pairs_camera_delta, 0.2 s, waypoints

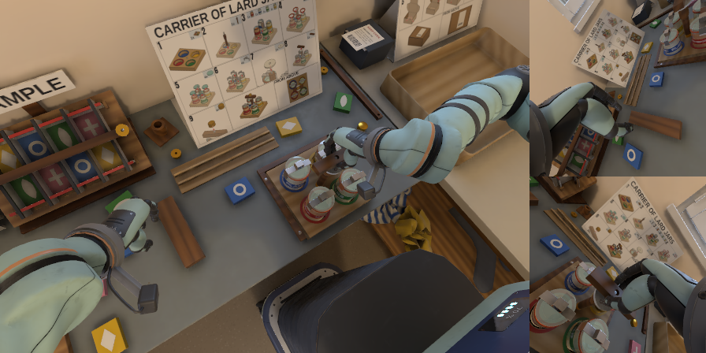R 146 -36 558, -4 39 92, -53 -79 31, 18, tips 13 25 104, 17 56 105, 3 56 105. L -184 87 439, -6 41 91, -8 91 -41, 16, tips 13 -19 104, 13 -60 105, 6 -36 62. Base. Camera 656, 6 -41 -91

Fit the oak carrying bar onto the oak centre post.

R: position x=-1 y=+4 z=+9 rotation rx=-0.2 ry=-0.5 rz=-0.2 grip=-14 thumb thumb_x=+2 thumb_y=+22 thumb_z=-9 index index_x=+0 index_y=-16 index_z=-5 middle middle_x=+1 middle_y=-8 middle_z=-3 | L: position x=+0 y=+0 z=+0 rotation rx=+0.0 ry=+0.1 rz=+0.1 grip=-1 thumb thumb_x=+0 thumb_y=+0 thumb_z=+0 index index_x=+0 index_y=+0 index_z=+0 middle middle_x=+0 middle_y=+0 middle_z=+0 | base forward=+1 left=+0 turn_left=+0.0
